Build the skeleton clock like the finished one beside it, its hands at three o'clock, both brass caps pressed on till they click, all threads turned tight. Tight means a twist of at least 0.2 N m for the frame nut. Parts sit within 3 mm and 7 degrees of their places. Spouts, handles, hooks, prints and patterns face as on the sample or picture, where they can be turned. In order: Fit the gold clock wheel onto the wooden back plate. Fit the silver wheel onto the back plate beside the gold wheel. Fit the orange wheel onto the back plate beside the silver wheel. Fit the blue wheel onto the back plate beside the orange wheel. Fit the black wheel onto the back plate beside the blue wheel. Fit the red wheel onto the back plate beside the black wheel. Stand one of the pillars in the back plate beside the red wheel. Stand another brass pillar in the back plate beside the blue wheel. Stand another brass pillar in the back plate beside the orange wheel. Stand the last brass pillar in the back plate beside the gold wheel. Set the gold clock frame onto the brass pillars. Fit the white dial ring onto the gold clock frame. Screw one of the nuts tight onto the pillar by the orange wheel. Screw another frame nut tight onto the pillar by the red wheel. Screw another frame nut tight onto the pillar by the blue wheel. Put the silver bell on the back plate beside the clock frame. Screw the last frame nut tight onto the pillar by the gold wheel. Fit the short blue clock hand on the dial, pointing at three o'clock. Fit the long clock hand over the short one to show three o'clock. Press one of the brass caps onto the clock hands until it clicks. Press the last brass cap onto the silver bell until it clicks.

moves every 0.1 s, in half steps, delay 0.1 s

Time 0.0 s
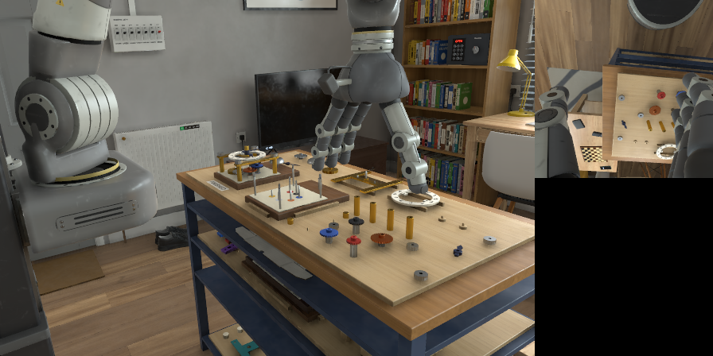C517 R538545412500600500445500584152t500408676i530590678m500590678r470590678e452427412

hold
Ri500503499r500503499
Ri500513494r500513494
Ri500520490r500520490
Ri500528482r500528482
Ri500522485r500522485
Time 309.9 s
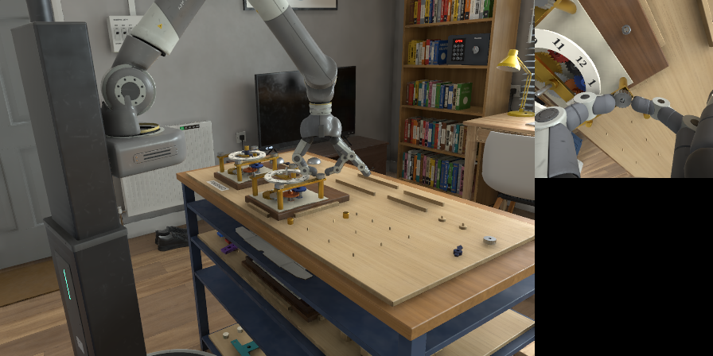C517 R535586538500600500599500490019t500477658i530622659m500519660r470624657e471442532

Rt500500499m500499500
R502500499500502500500t500506496i500501499m500490495r500497503
R500500500500504500500t500513493i500497502m500482489r500494505
R500500500500516500500t500518490i500493506m500475484r500493506
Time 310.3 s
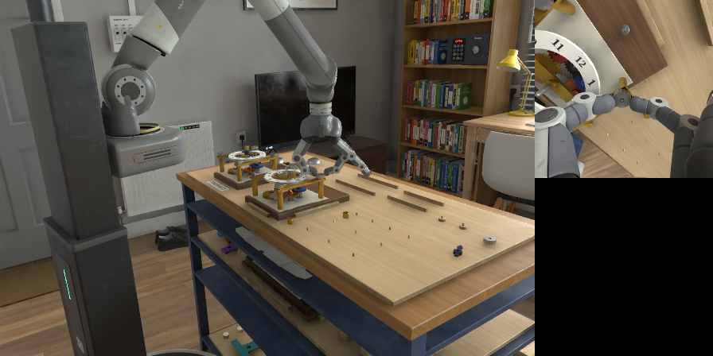C517 R535586538500600500599500488018t500476658i530622660m500517660r470623658e471441531

R500500500500532500500i500492506r500492506
R500500500500546500500t500519489i500494505m500474483r500492506
R500500500500552500500i500495504r500492506
R500500500500540500500t500519489i500494504r500492505
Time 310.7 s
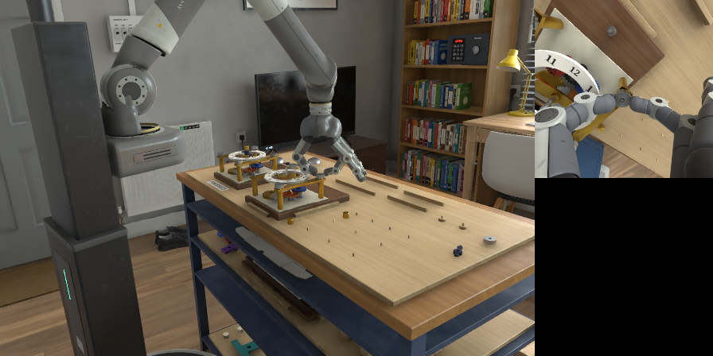C517 R535586538500600500593500463017t500477659i530612667m500517660r470614665e471442533

R500502500500526500500i500496503r500492505
R500502500500520500500i500498501r500492505
R500500500500520500500r500492505
R500500500500520500500r500492505
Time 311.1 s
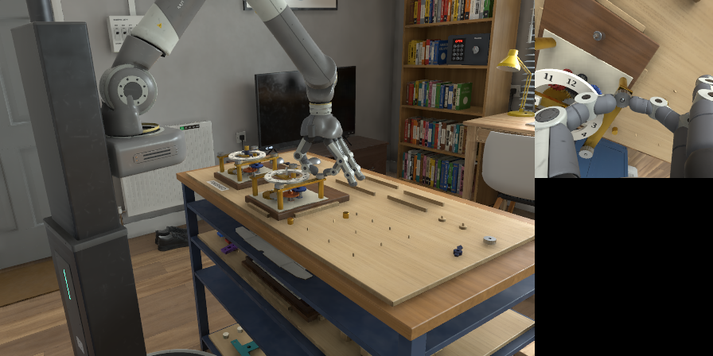C517 R535586538500600501583500445016t500478659i530605672m500517660r470605671e470442536

R500500500500520500500r500492504
R500500500500496500500
hold
Rr500498501
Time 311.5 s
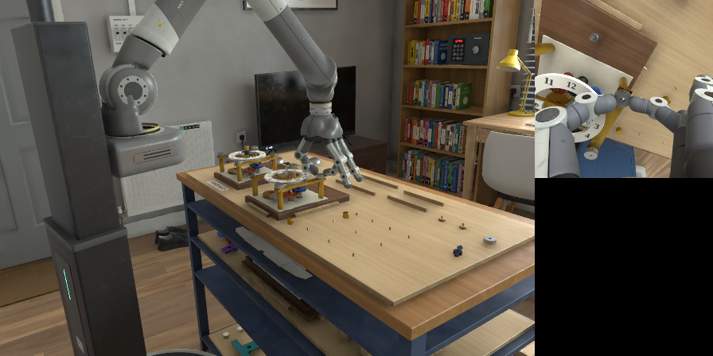C517 R535586538500600501582501442016t500478659i530603673m500517660r470596676e470442536

hold
hold
R500500500500516500500
R500500500500530500500
R500500500498536501500
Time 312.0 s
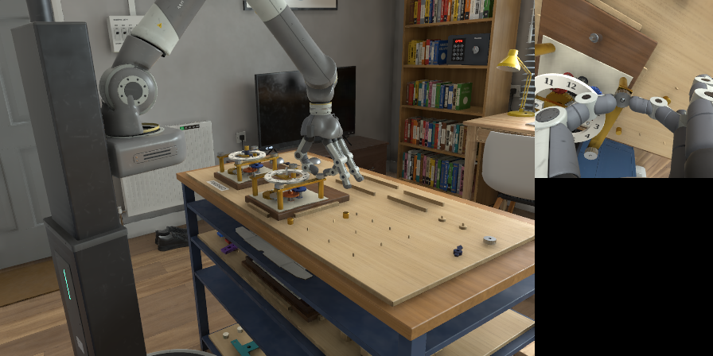C517 R535586538500600501577501436016t500478659i530603673m500517660r470595676e470442537

R500502500498536501500
R500502500499524498500
hold
hold
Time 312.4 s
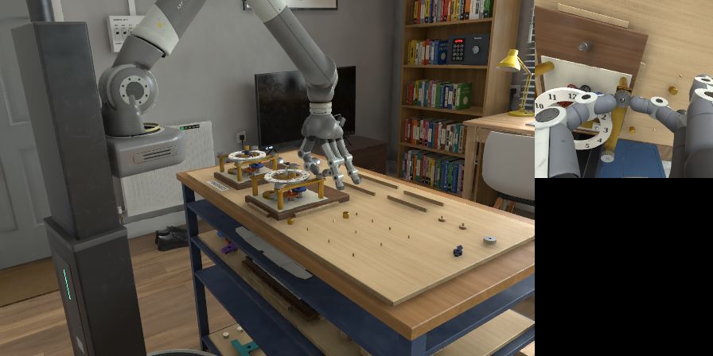C517 R535586538500600500564500423017t500477659i530603673m500518661r470595676e469443540

Rt500514492i500504498m500479488
Rt500505498i500501499m500492497
R500500500t500499500i500499500m500501500
Rt500498500i500499501m500502500
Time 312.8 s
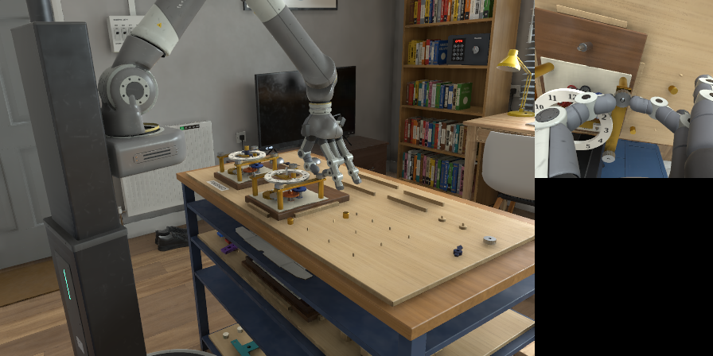C517 R535586538500600500563500422017t500477659i530603673m500518661r470595676e469443540

R500500500500502500500t500496500m500504500
Rt500495500m500505500
R500500500t500495499i500510493m500507499r500514492
Rt500497499i500511492r500517491
